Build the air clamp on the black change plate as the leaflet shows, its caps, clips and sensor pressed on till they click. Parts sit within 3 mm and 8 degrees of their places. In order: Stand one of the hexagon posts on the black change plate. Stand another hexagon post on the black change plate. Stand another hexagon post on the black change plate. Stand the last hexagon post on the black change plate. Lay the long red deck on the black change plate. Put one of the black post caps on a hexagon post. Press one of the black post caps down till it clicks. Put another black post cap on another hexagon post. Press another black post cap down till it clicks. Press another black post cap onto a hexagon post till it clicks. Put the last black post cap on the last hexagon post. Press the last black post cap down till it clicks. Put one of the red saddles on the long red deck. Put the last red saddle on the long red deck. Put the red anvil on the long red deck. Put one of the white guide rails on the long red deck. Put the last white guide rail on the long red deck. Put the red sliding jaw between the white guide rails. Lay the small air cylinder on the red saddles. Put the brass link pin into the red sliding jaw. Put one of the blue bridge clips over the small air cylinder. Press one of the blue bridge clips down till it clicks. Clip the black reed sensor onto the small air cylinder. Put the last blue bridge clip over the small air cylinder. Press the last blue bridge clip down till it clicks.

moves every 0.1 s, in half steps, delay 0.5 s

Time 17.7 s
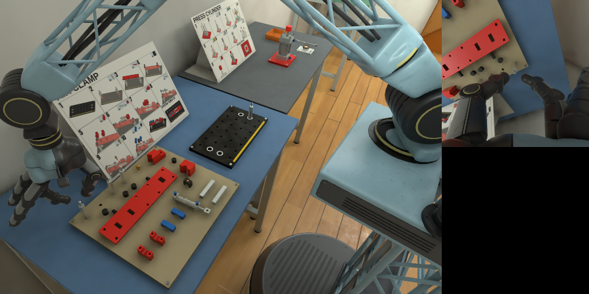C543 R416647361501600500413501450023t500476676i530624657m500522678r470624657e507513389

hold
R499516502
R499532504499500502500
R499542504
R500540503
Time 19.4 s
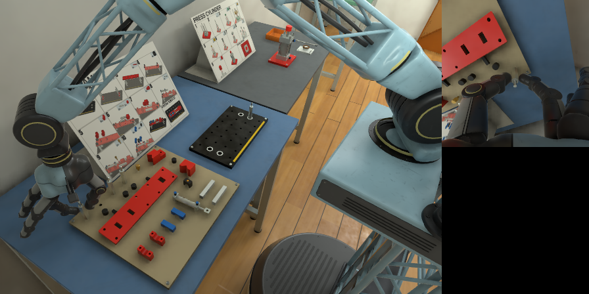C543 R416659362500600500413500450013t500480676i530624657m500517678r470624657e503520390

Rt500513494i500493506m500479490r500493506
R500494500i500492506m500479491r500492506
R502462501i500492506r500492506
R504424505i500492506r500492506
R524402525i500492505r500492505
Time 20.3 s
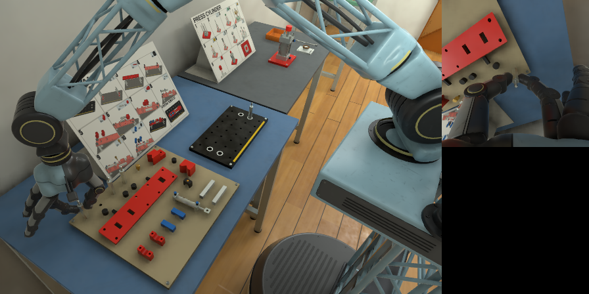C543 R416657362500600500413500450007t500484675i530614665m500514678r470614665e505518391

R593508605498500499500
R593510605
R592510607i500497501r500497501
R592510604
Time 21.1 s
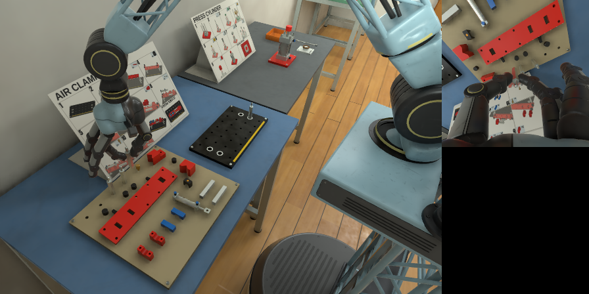C543 R444639394498600499413498450007t500484675i530597675m500514678r470597675e530491409

R592508604
R592510604
R592510604
R592510604500500500500
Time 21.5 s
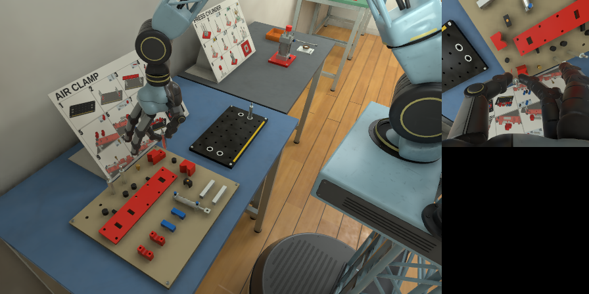C543 R464641417498600499414498450007t500484675i530595676m500514678r470595676e543484419

R593510605
R593510605e563502553
R593510603e562504551
R588510599
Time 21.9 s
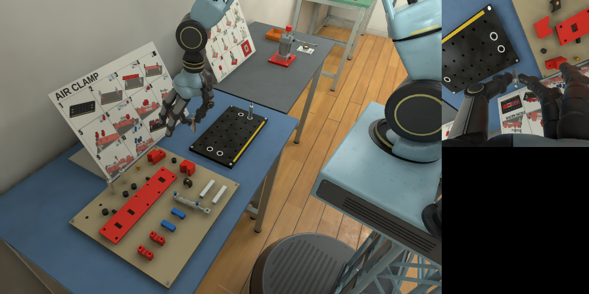C543 R485643440498600498414497450007t500484675i530595676m500514678r470595676e555481430

R581512591
R565524574
R548534553
R526536529
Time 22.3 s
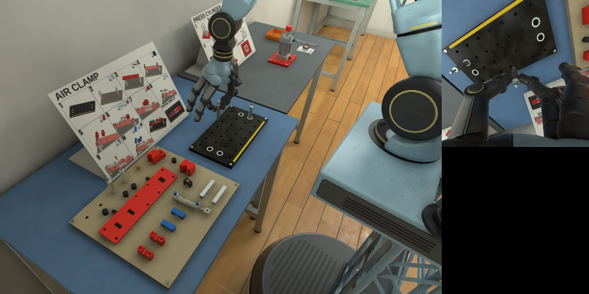C543 R505645463497600498414497450007t500484675i530595676m500514678r470595676e569480441

R509532512
R503520502
R500508500
hold
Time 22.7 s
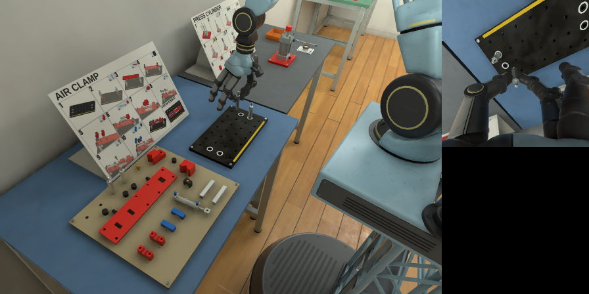C543 R523650483497600498414497450007t500484675i530595676m500514678r470595676e580484454

hold
hold
hold
R500500500
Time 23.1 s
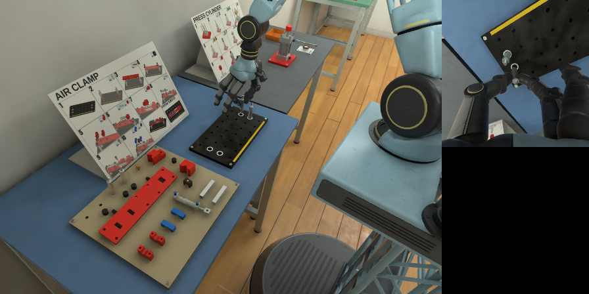C543 R526656486498600498414497450007t500484675i530595676m500514678r470595676e578487456

hold
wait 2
R500500500499500502500
R501502498498500503500
R501504498
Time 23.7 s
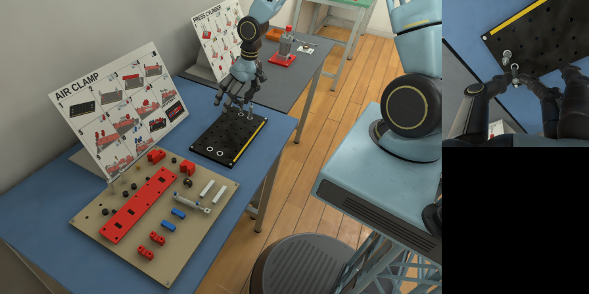C543 R526656486498600498414497450007t500484675i530595676m500514678r470595676e578487456

R501504498
R500506497
R501508498
R500510500
R500512500
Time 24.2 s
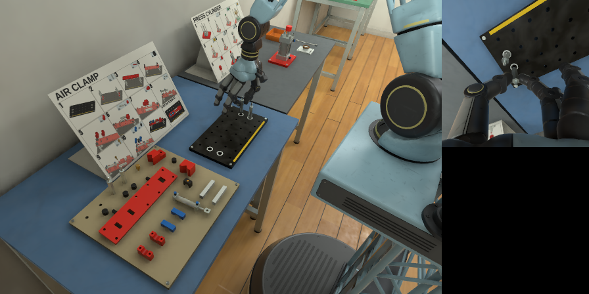C543 R526656486496600497414495450007t500484675i530595676m500514678r470595676e579487457

R500512500
R500510500
R500506500
R500500500
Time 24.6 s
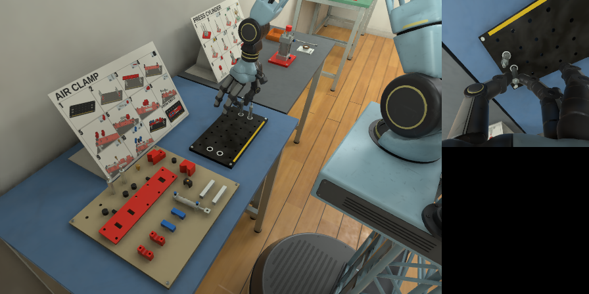C543 R526658485496600497414495450007t500484675i530595676m500514678r470595676e579488458

hold
R500500500
hold
hold
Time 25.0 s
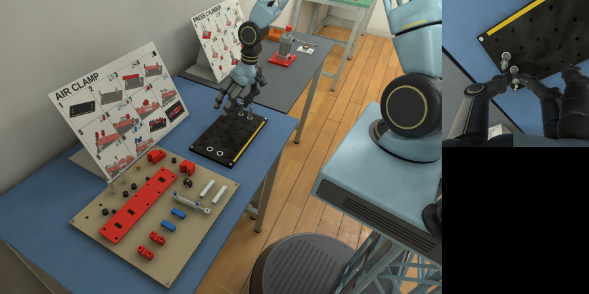C543 R526660485496600497414495450007t500484675i530595676m500514678r470595676e578489459

hold
Rt500509497m500484493
Rt500503499m500494498
Rt500499500m500501500
hold
Rt500499500
Rm500501500
Rt500497500m500502500
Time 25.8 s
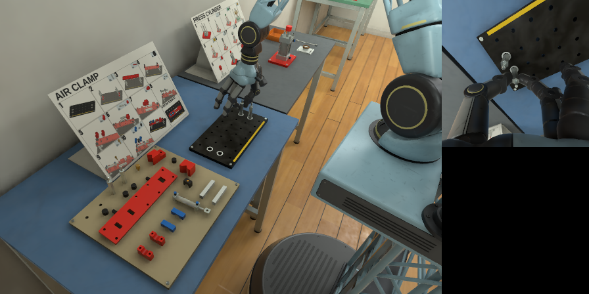C543 R526659486496600497414495450007t500484675i530595676m500514678r470595676e578489459

Rm500502500
hold
Rt500499500i500513493m500502500r500513493
Rt500499500i500517491r500517491
R500496500t500497500i500517490m500503500r500517490
R500486500t500498500i500516489m500501500r500516489
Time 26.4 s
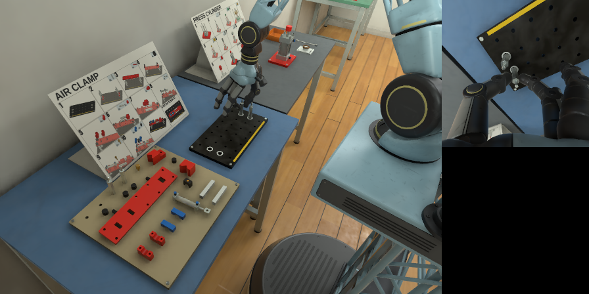C543 R526659486496600497414495450012t500481676i530595676m500517678r470595676e578489459

R500456500t500497500i500514490m500503500r500514490
R495426494m500502500
R474418471i500506495r500506495
R445430444
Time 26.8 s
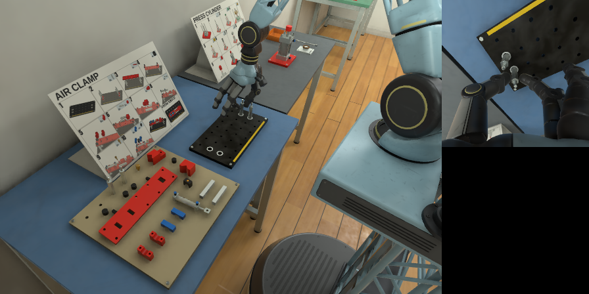C543 R526659486496600497414495450016t500479676i530605671m500519678r470605671e578489459

R420460420
R410484410501498498500
R407496407
R407498405
